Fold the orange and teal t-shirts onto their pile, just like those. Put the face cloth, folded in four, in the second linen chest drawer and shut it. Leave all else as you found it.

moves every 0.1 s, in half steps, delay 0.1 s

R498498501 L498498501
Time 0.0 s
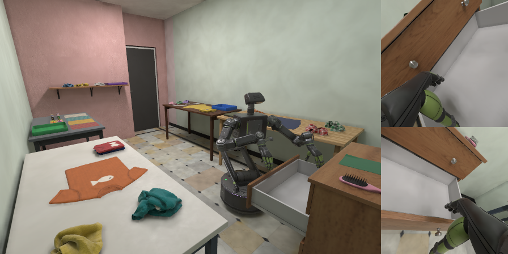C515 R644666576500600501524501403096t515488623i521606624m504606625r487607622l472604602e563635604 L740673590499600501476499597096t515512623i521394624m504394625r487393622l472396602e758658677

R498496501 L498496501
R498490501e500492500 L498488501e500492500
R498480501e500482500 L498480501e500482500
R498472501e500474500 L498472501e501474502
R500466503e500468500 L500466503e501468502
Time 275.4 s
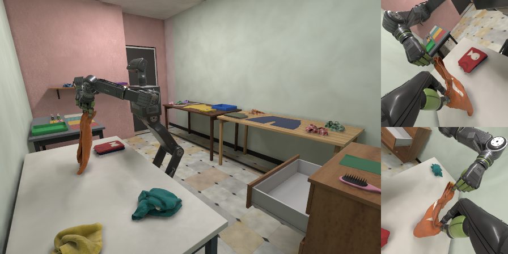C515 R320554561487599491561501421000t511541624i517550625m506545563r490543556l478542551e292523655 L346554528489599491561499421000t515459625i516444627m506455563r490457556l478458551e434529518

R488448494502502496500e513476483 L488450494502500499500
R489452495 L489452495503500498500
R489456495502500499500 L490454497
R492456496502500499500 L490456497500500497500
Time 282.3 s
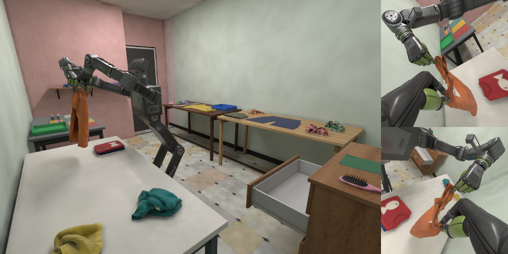C515 R292522595493599490582500443000t510541624i517550625m506545563r490543556l478542551e295511675 L325522572492599490582501443000t515459625i516444627m506455563r490457556l478458551e411504539

B472474498
B484485499
hold
hold
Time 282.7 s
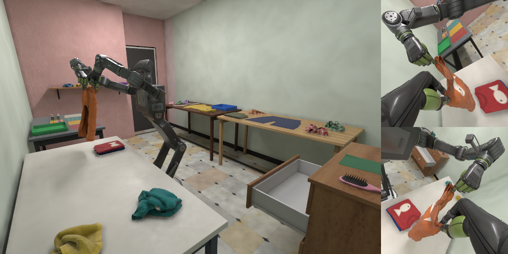C515 R295521618492599488582499442000t510541624i517550625m506545563r490543556l478542551e298511690 L328520594492599488582500443000t515459625i516444627m506455563r490457556l478458551e413505556

hold
hold
hold
hold
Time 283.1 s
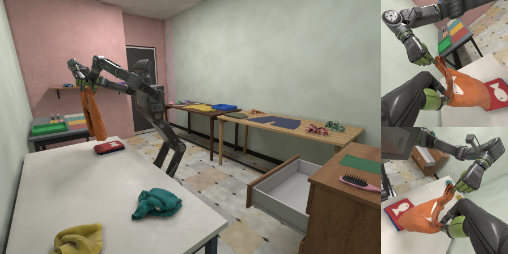C515 R294522612493599490582500442000t510541624i517550625m506545563r490543556l478542551e298511690 L327522588492599490582500443000t515459625i516444627m506455563r490457556l478458551e413505555

hold
hold
hold
hold
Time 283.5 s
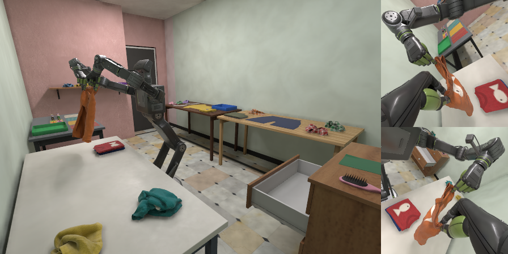C515 R294521615492599488582499442000t510541624i517550625m506545563r490543556l478542551e298511690 L328521591492599488582500443000t515459625i516444627m506455563r490457556l478458551e413505556

hold
hold
hold
hold
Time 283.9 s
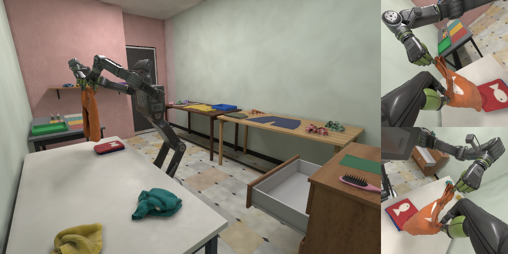C515 R294521614493599489582500442000t510541624i517550625m506545563r490543556l478542551e298511690 L328521590492599489582500443000t515459625i516444627m506455563r490457556l478458551e413505556

hold
hold
hold
hold
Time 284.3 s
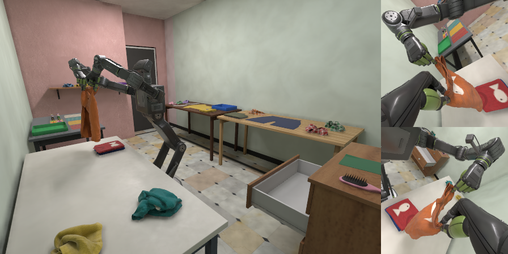C515 R294521614493599489582500442000t510541624i517550625m506545563r490543556l478542551e298511690 L328521590492599489582500443000t515459625i516444627m506455563r490457556l478458551e413505556

hold
hold
hold
hold
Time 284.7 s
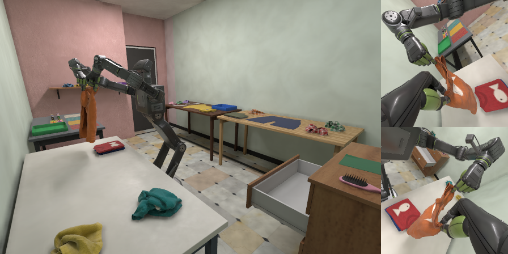C515 R294521614493599489582500442000t510541624i517550625m506545563r490543556l478542551e298511690 L328521591492599489582500443000t515459625i516444627m506455563r490457556l478458551e413505556

hold
hold
hold
hold
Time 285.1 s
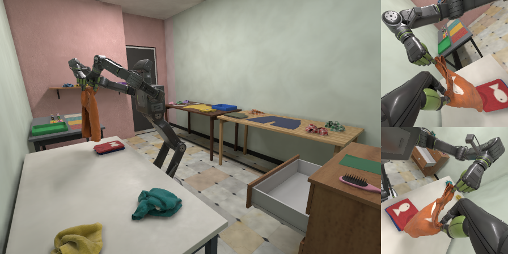C515 R294521614493599489582500442000t510541624i517550625m506545563r490543556l478542551e298511690 L328521590492599489582500443000t515459625i516444627m506455563r490457556l478458551e413505556

hold
hold
hold
hold
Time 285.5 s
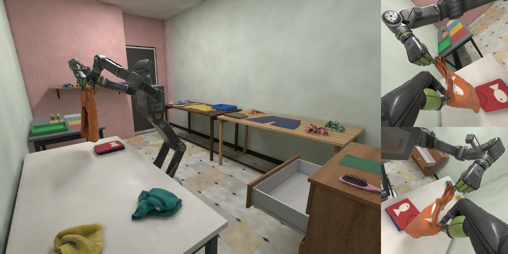C515 R294521614493599489582500442000t510541624i517550625m506545563r490543556l478542551e298511690 L328521590492599489582500443000t515459625i516444627m506455563r490457556l478458551e413505556

hold
hold
hold
hold
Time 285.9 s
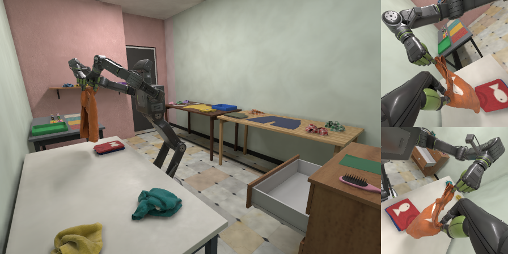C515 R294521614493599489582500442000t510541624i517550625m506545563r490543556l478542551e298511690 L328521590492599489582500443000t515459625i516444627m506455563r490457556l478458551e413505556

hold
hold
hold
hold
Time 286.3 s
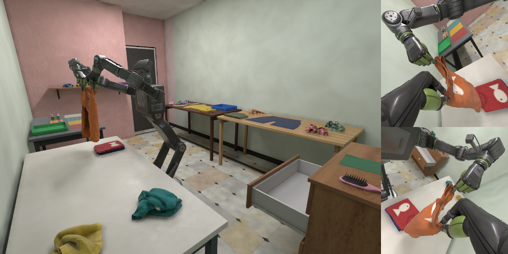C515 R294521614493599489582500442000t510541624i517550625m506545563r490543556l478542551e298511690 L328521590492599489582500443000t515459625i516444627m506455563r490457556l478458551e413505556

hold
hold
hold
hold
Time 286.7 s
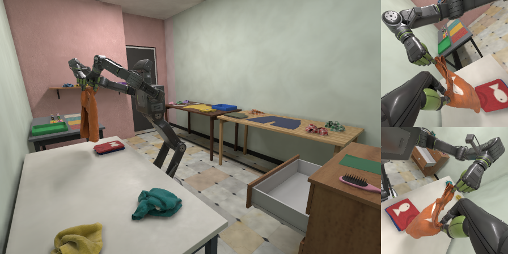C515 R294521614493599489582500442000t510541624i517550625m506545563r490543556l478542551e298511690 L328521590492599489582500443000t515459625i516444627m506455563r490457556l478458551e413505556

hold
hold
hold
hold
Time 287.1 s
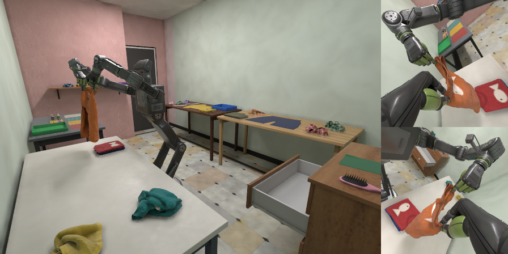C515 R294521614493599489582500442000t510541624i517550625m506545563r490543556l478542551e298511690 L328521590492599489582500443000t515459625i516444627m506455563r490457556l478458551e413505556

hold
hold
hold
hold
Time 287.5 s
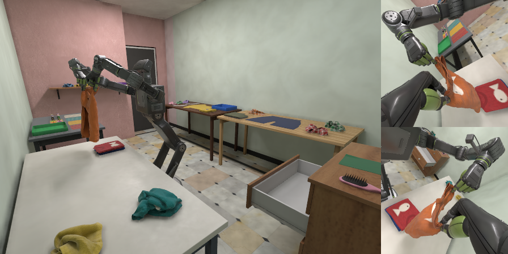C515 R294521614493599489582500442000t510541624i517550625m506545563r490543556l478542551e298511690 L328521590492599489582500443000t515459625i516444627m506455563r490457556l478458551e413505556

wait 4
R502506503 L502506503
R502514503 L502514503
R502518503502500499500 L503518500502500499500
R503520500 L503520500
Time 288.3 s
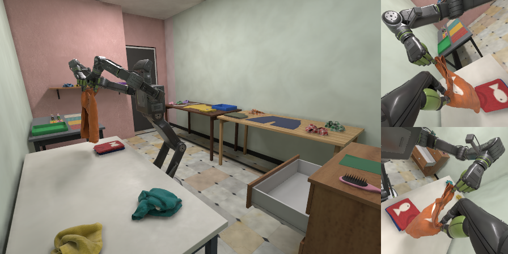C515 R294523614493599489582500442000t510541624i517550625m506545563r490543556l478542551e297512691 L328523591492599489582500443000t515459625i516444627m506455563r490457556l478458551e414506555

R503522500 L503522500502502499500
R504522502502502499500 L501524502
R502522503 L502524503502500499500
R502524503503500500500 L504524502502500499500
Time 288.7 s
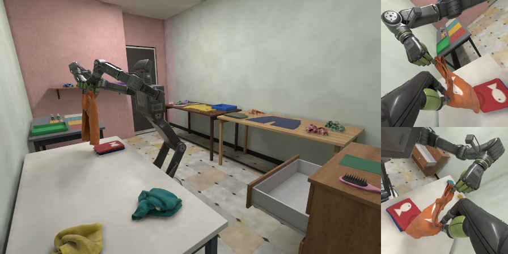C515 R295529614494599491581500442000t510541624i517549625m506545563r490543556l478542551e296515692 L328529591493599490581500442000t515459625i516444627m506455563r490457556l478458551e414509554

R504526505502500499500 L504524502502502499500
R506528505502502499500 L504526502503502498500
R510526507503504498500 L508526504503504498500
R515526511503506498500 L513528508503506498500
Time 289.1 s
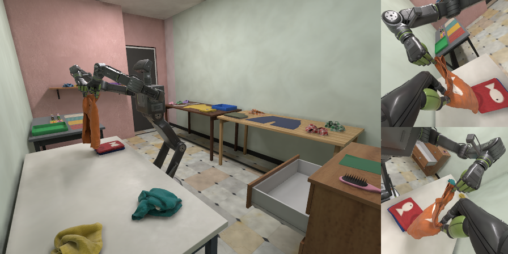C515 R295535615494600492581500441000t510541624i517549625m506545563r490543556l478542551e295519694 L328535591494600492581500441000t515459625i516444627m506455563r490457556l478458551e415512552

R522526516503506498500e492514526 L519526513503506498500e512512493
R529528523503506498500 L526526516503504498500
R537528527502506496500 L531526519503506498500
R540528528502506496500 L534530522503506498500
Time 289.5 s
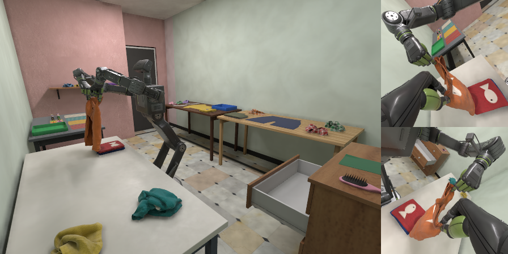C515 R300541618496600495578500438000t510541624i517549625m506545563r490543556l478542551e293522699 L333541593496600495578500438000t515459625i516444627m506455563r490457556l478458551e417515551

R541528529503506498500 L535530524503506498500
R544530533503506498500 L538530524503506498500
R546530533503506498500 L540530525502506496500
R546530533504506495500e497514537 L540530525504506495500
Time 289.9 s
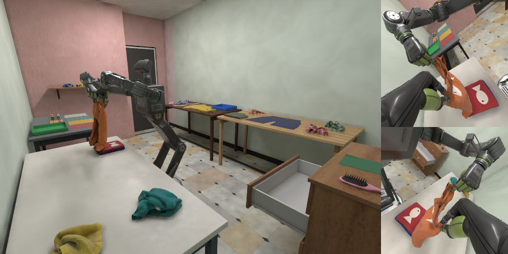C515 R309548625497600497575500434000t510541624i517549625m506545563r490543556l478542551e291527708 L340548598497600497575500434000t515459625i516444627m506455563r490457556l478458551e422519549

R544532533504506495500e499510536 L538532524505506496500
R541534529503506498500 L534534522503506498500
R536534526503504498500 L530536520503506498500
R532534524502504496500 L529534519503504498500
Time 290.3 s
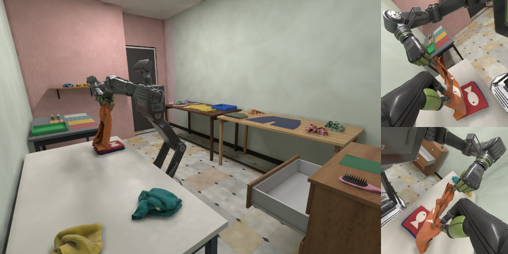C515 R318555631499600500572500431000t510541624i517549625m506545563r490543556l478542551e291530716 L348555603500600500572500431000t515459625i516444627m506455563r490457556l478458551e426523547

R531536522502504496500 L527534517502504496500e515510497
R532536524503504498500 L526536518502504496500
R531534522503506498500 L526534518503504498500
R530534520502504496500 L526534518503504498500
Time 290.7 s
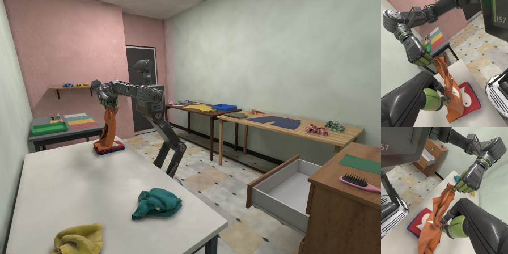C515 R325563636501600502570500429000t510541624i517549625m506545563r490543556l478542551e291534721 L354563607502600502570500429000t515459625i516444627m506455563r490457556l478458551e430525546

R530536520502504496500 L525536517502504499500
R527536520502504499500 L523534515502504499500
R524534519502504499500 L523534515503504498500
R523532518503504498500 L521532515503504498500
